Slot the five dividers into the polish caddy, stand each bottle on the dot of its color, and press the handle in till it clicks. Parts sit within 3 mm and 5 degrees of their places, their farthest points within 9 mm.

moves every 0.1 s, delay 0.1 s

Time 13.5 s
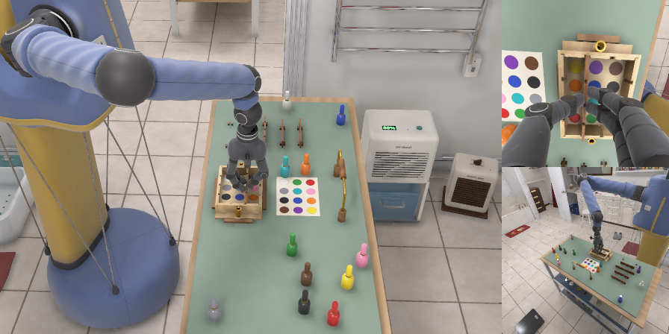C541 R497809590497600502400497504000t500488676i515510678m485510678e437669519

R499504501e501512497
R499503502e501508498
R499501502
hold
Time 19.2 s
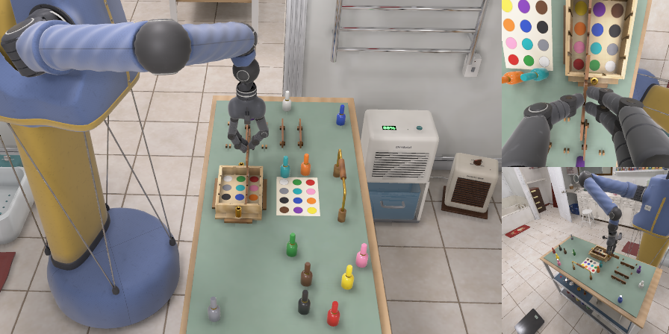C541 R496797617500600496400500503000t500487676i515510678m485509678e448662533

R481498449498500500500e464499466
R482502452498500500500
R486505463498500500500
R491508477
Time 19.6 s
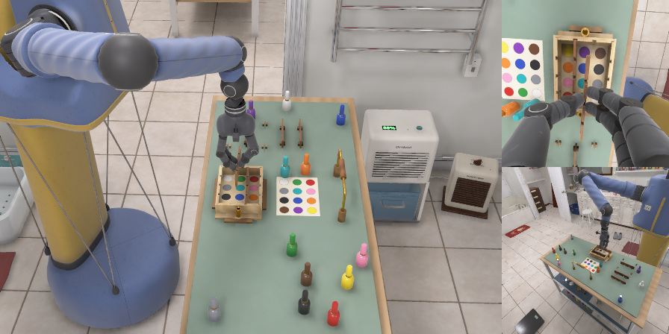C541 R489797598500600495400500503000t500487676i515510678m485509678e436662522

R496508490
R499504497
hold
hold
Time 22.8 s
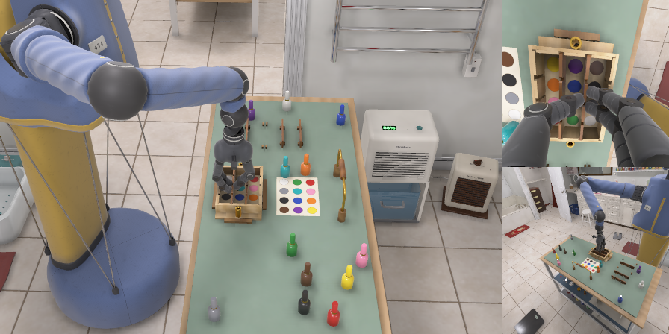C541 R487811590495600501400495501000t500487676i515510678m485509678e433673515

hold
Rt500507497i500494498m500493497
R500499501t500501500i500499500m500499500
Rt500499500i500501500m500501500
R499497502t500498500i500503500m500503500
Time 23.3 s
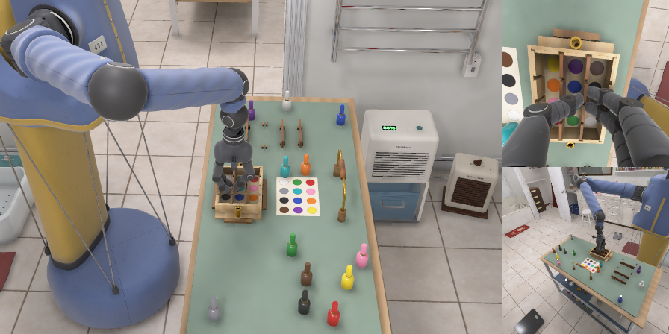C541 R487812590495600501400495501002t500486676i515511678m485510679e433674515

R499492502t500497499i500504499m500504499
R500486503t500493500i500508500m500510500
R501482513t500493500m500509500
R502481525t500496500i500506500e512488514
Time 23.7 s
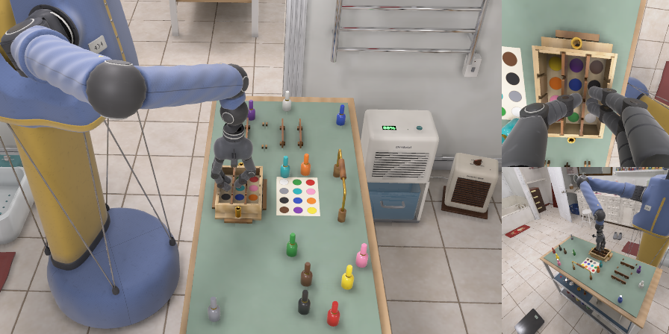C541 R487807592495600501400495501016t500480676i515518678m485518678e433671515

R505484540499500499500t500499500e523489523
R507489550e530493528
R507494555500501499500e534498532
R508495554e533498533
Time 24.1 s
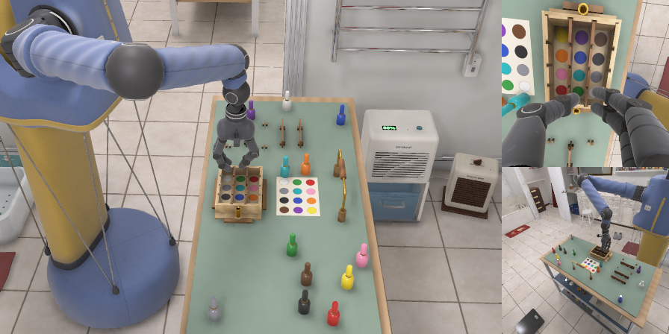C541 R490803611496600500400496501020t500478676i515521678m485521678e445667528

R507496554500501499500e533500534
R507497554e532502535
R507498555500500498500e531503537
R507500555e530504539
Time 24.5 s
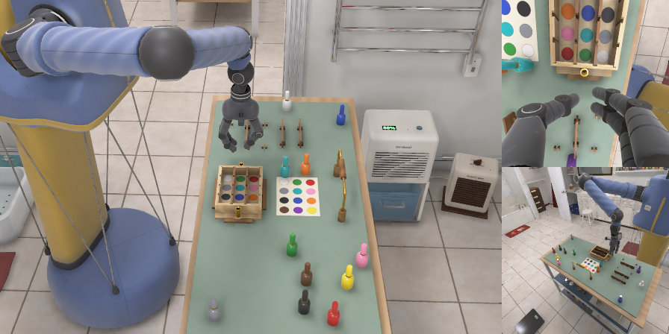C541 R493802630497600500400497502020t500478676i515521678m485521678e456666540

R507501555500501499500e529505540
R507503554500501499500e528506541
R506505551e525508538
R506508545501500499500e522512536
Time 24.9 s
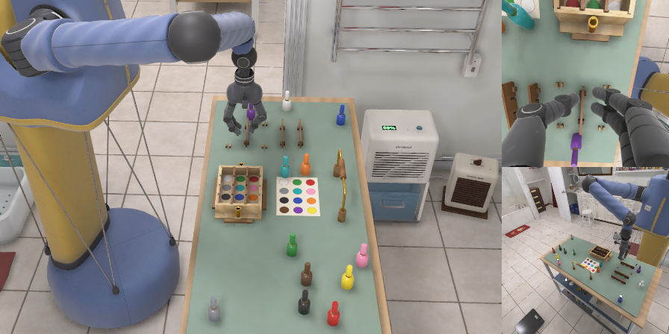C541 R496803653499600499400499503020t500478676i515521678m485521678e469667559

R503511532e516514525
R502510518e509511513
R500506507500500499500
hold
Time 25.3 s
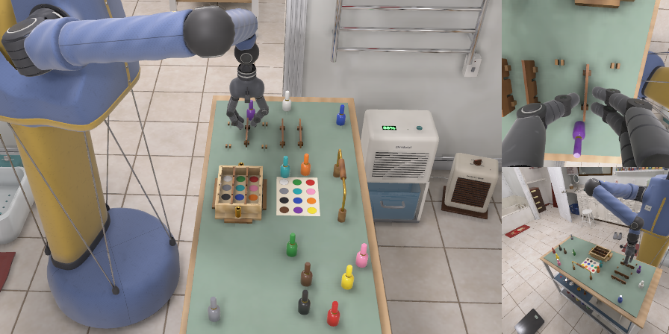C541 R498808664500600499400500503020t500478676i515521678m485521678e476672571

hold
R499504501t500503501i500497501m500495500
R499510501t500504501i500496501
R498512501501500500500t500505500i500495500m500495500
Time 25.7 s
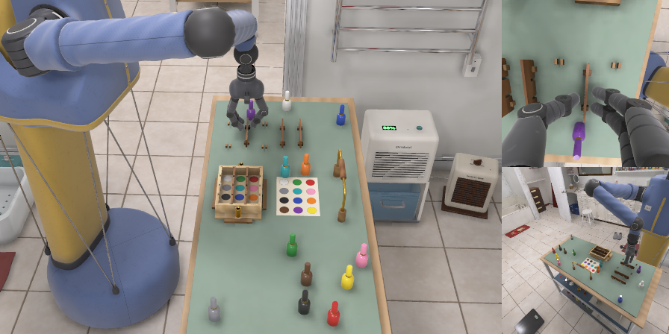C541 R498809664500600499400500503017t500480677i515520678m485519678e476672571

R498511501t500506500i500494500m500494500
R499506501t500506500i500494500m500494500
Rt500505500i500494500m500494500
Rt500506500i500494500m500494500
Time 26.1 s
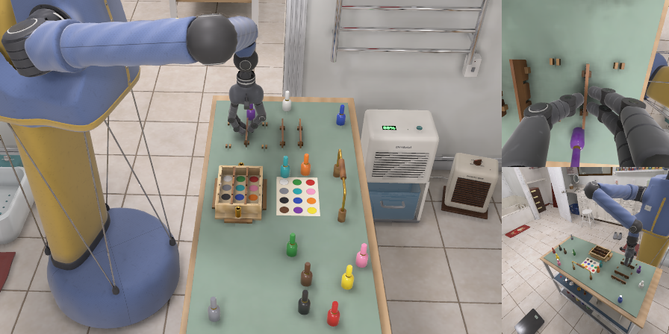C541 R497813664500600500400500503004t500487677i515513679m485512679e477676571

Rt500502499i500498499m500498499
Rt500507496i500495497m500495497
Rt500513493i500491495m500490495
Rt500516492i500488495m500487494
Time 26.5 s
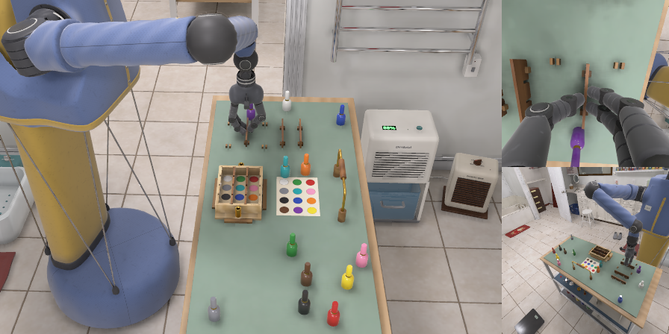C541 R497813664500600500400500503001t500488677i515511678m485511678e477676571

hold
R499495501
R499489501
R499482498500502500500
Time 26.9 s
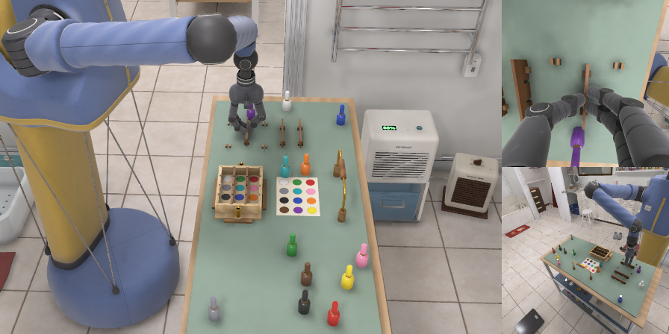C541 R497812664500600500400500503000t500489676i515511678m485511678e477676571

R499478493499505500500
R499479483499509500500
R498483473499514501500e485490475
R498487466499517501500e483493470
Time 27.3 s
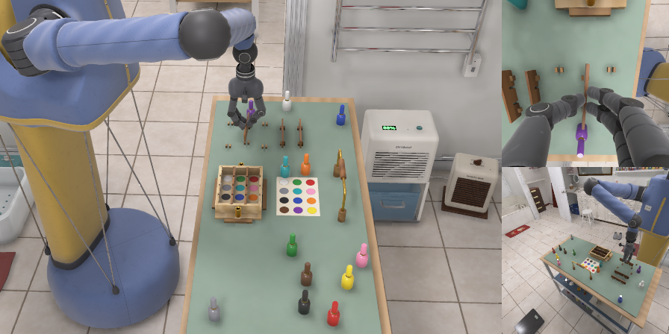C541 R497803657500600500401500516000t500489676i515511678m485511678e472670564

R498489465499519501500e482496469
R498492467499519501500e483500471
R498494469499519502500e484501473
R498495470499519502500
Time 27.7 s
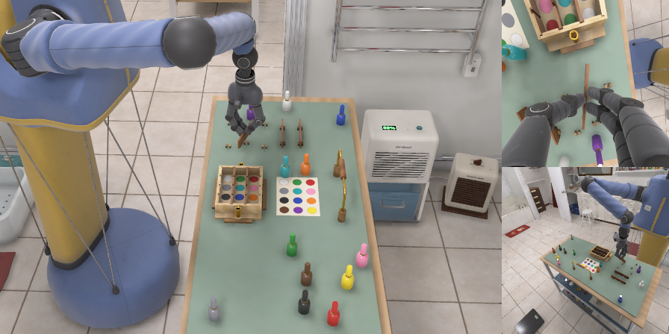C541 R496800642498600499409499542000t500489676i515511678m485511678e465668551

R498495470499519501500
R498495470498519501500
R498495471498519501500
R498496471499519501500
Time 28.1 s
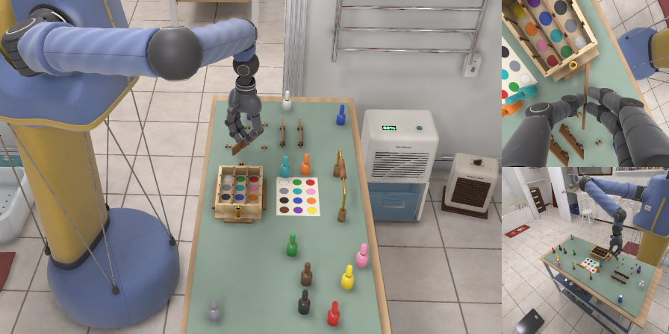C541 R495798629496600498424498565000t500489676i515511678m485511678e458669541

R498496471499518501500e482501478
R498496471499518501500e482500479
R498496472498519501500
R498496471498519501500
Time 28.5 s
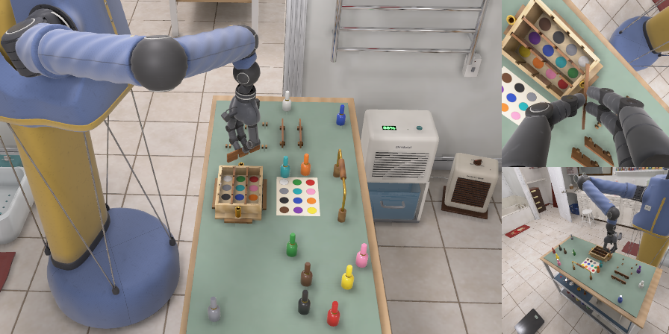C541 R495797617494600498445498583000t500489676i515511678m485511678e450669532

R498497470499519501500
R498497469499519501500
R498497468499519501500e479503480
R498497467499519501500
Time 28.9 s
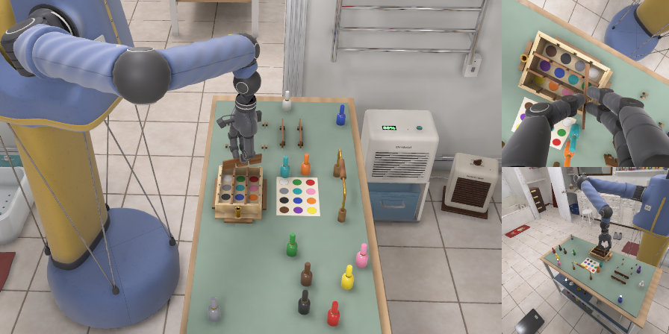C541 R494796603492600499470499595000t500489676i515511678m485511678e442671523

R498498466499518501500
R497501465498518502500
R498504465498517501500
R499506470499514501500e483509484
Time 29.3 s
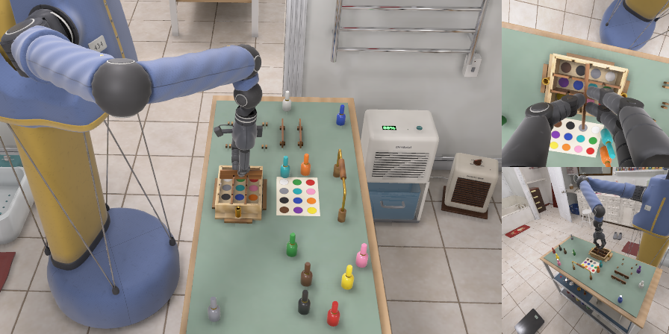C541 R493797588491600500496500600000t500489676i515511678m485511678e433674514

R498508481499508500500e489507489
R499506491499503500500e496506495
R499503498e499504498
Re499501499
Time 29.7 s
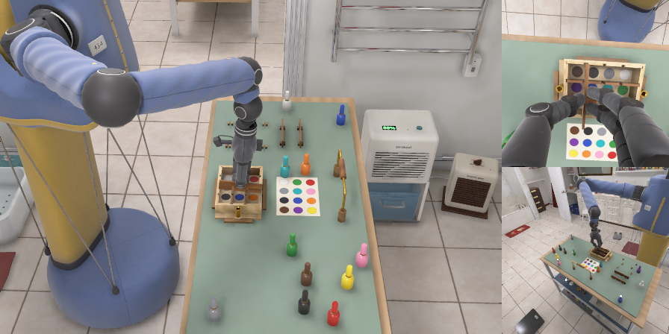C541 R493800582490600500504500600000t500489676i515511678m485511678e430675512

hold
hold
R499499501501500500500
R498499500502500499500
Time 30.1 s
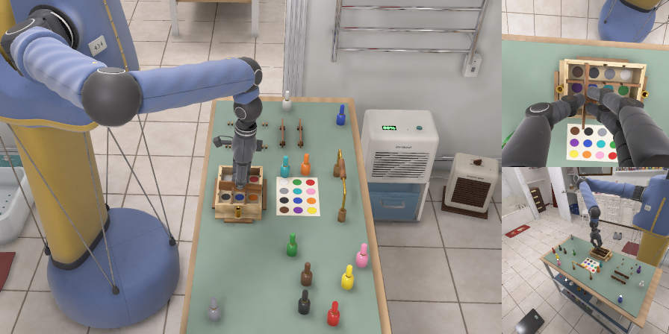C541 R493800582490600500503500600000t500489676i515511678m485511678e430675512

R497499500503500499500
R497499500504500499500
R498500501
R498501501
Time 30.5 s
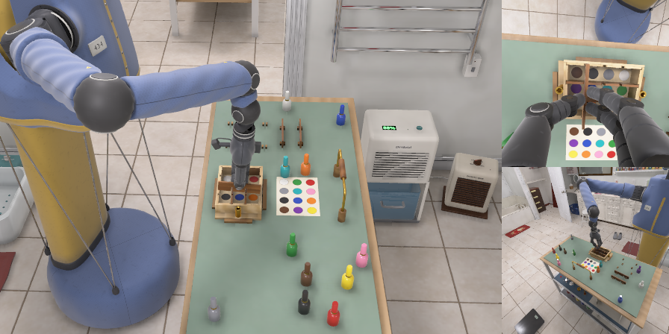C541 R492800582491600505503495600000t500489676i515511678m485511678e426677508

R499503501
R499504501
R500504501
R501503501
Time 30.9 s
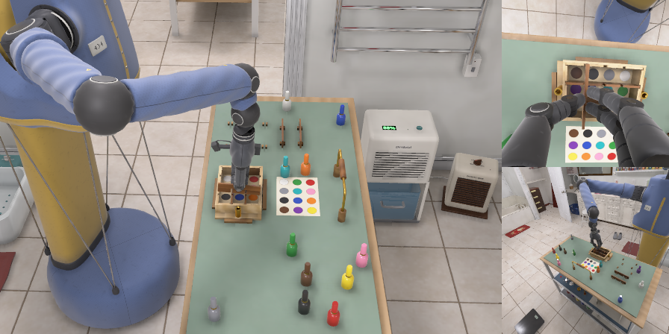C541 R492802582491599505503495600000t500489676i515511678m485511678e426678508

R500502501500500498500
R499502502500500496500
R498502502500500495500
R497503502500500495500
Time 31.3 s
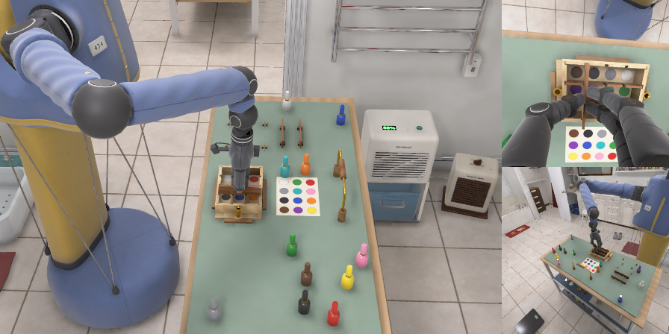C541 R492804582495600505503495600000t500489676i515511678m485511678e424680507

R497503501500500496500
R498504501500500497500
R498504501500500498500
R499504501
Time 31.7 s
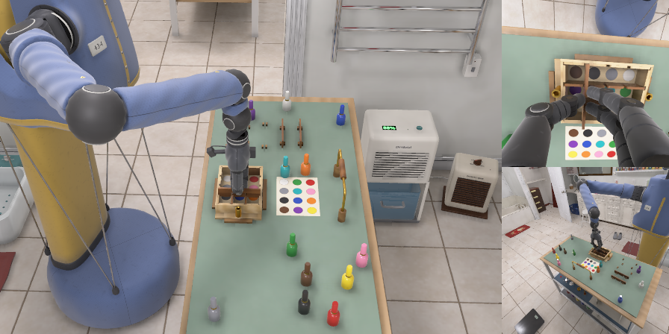C541 R492806582500600505503495600000t500489676i515511678m485511678e422681505

R499503502
R499503502
hold
R499500501
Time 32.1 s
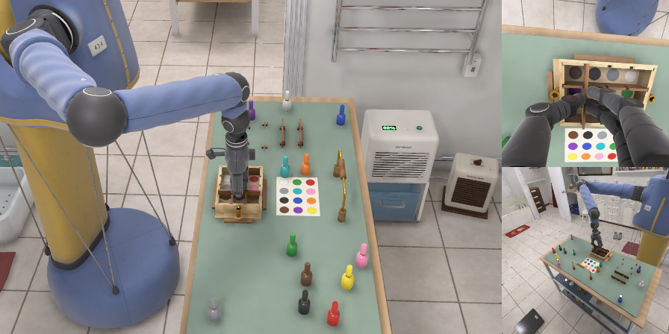C541 R491808582500600505503495600000t500489676i515511678m485511678e422682505

hold
hold
Rt500508497i500494497m500493497
Rt500501500i500499500m500499500
Rt500499500i500501500m500501500
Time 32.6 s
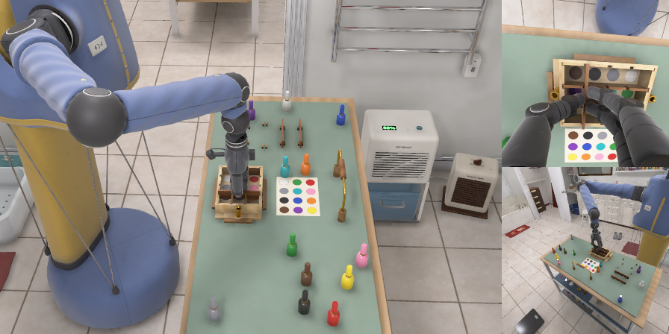C541 R491808582500600505503495600000t500488676i515511678m485511678e422683505

Rt500498500i500503500m500503500
Rt500497500i500504500m500504500
Rt500497500i500504500
Rt500498499i500504500
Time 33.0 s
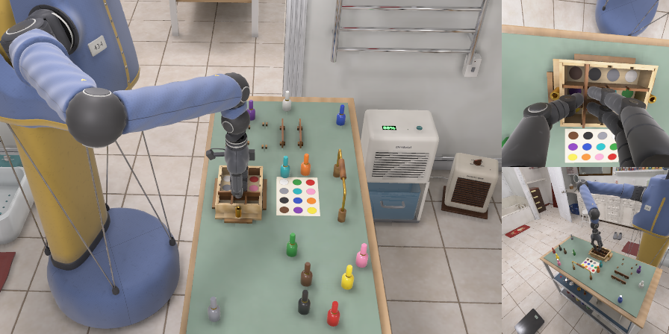C541 R491808582500600505503495600006t500485677i515514678m485514678e422683505

Rm500502500
Ri500501500
hold
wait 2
R500492501t500495501i500504500m500504500
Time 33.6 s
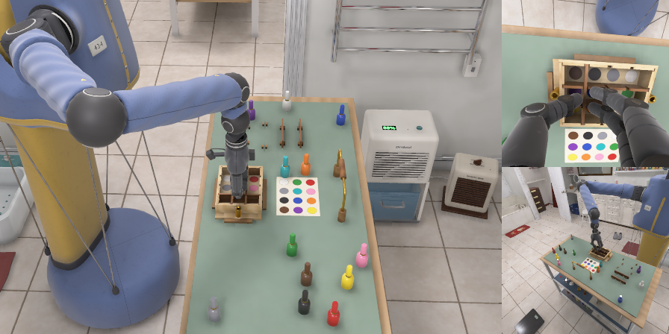C541 R491808582500600505503495600010t500484676i515517678m485516678e422683505

R500485503500499500500e498491501
R504481513500494500500
R509483525499489499500t500498500m500502500
R515488534499484499500
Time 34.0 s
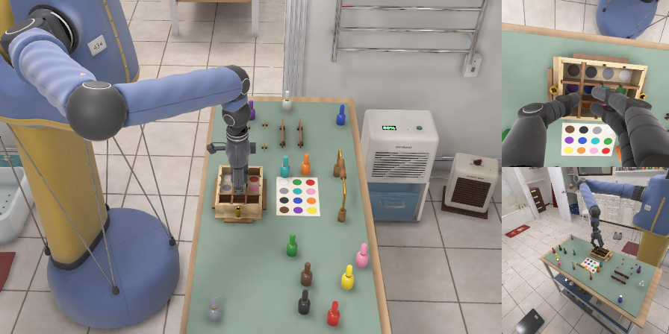C541 R493803585500600505497495600018t500479677i515520678m485520678e423679506

R517492539499481500500t500499500e532490525
R516495539499480500500
R515496538499480499500
R514498536500481499500
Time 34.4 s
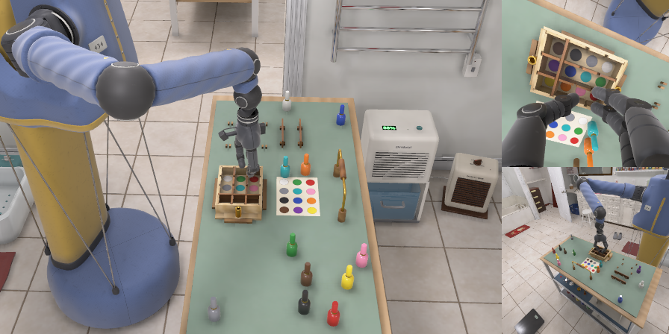C541 R500800600499600504471496596020t500478677i515520678m485521678e436675517

R514499535500480499500e527496526
R514499534499480499500
R514498534499480499500
R513500533499480500500
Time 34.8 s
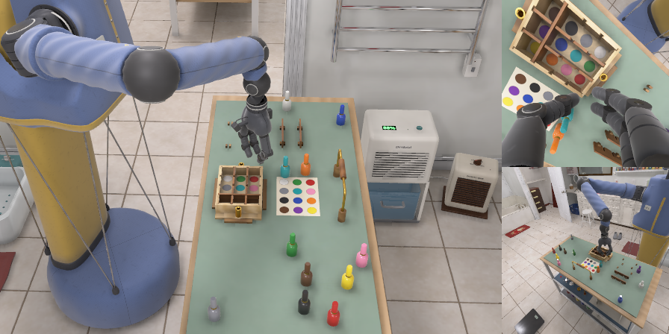C541 R506800614499600503445497583020t500478677i515520678m485521678e448672528

R513500533500480499500
R514500533500481499500e521497527
R513499533499481499500
R513499533499480499500
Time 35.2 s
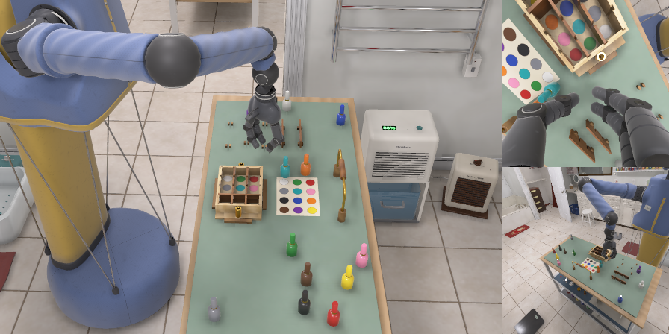C541 R513800629499600502421498561020t500478677i515520678m485521678e461670544

R513501534500480499500
R514501534500480499500
R515501535499480499500e520498535
R516502537499480499500e520497538
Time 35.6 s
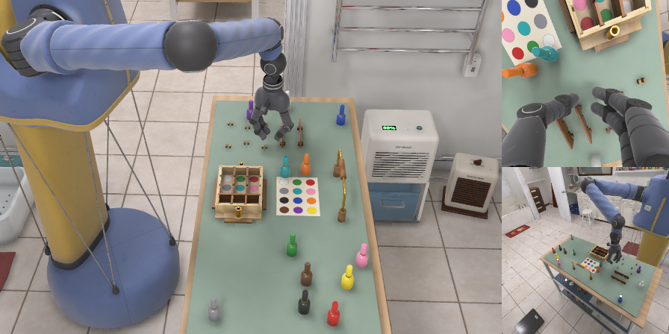C541 R518801641499600501408499539020t500478677i515520678m485521678e467670554

R515504539499480499500e519500537
R515507539500481499500e519505538
R515510537500483499500e517506536
R512511527500488499500
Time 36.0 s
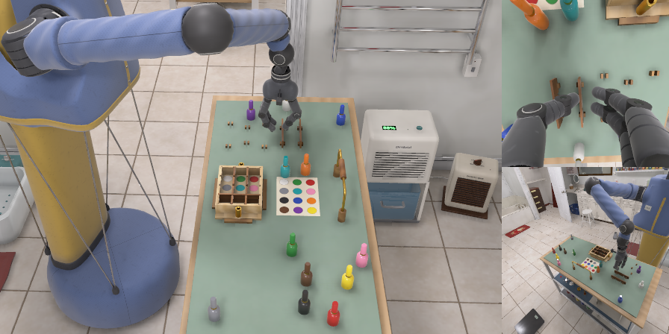C541 R525804657499600500401499512020t500478677i515520678m485521678e475669571

R507511517500494499500
R502506507500498499500
hold
R499499501
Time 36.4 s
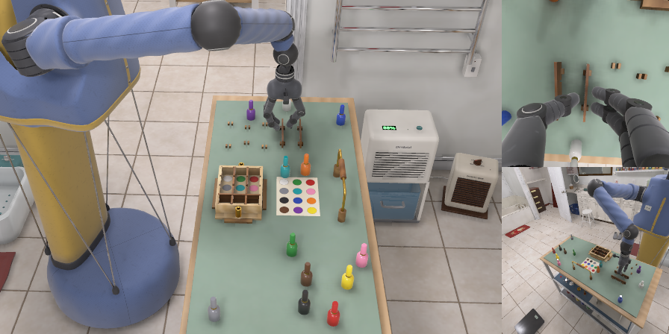C541 R528808663500600500400500503020t500478677i515520678m485521678e479671579

hold
Rt500504500i500496500m500495500
R499504502t500505500
R499509502t500505500i500496500m500495500
R498512502t500505500i500496500m500494500
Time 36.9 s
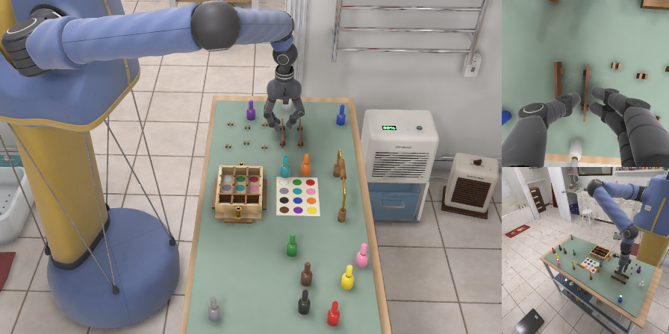C541 R528808663500600500400500503014t500481677i515518678m485517678e479672579

R498510502t500505500i500496500m500495500
R499506501t500505500i500496500m500494500
Rt500505500i500495500m500494500
R499499501t500499500m500499499
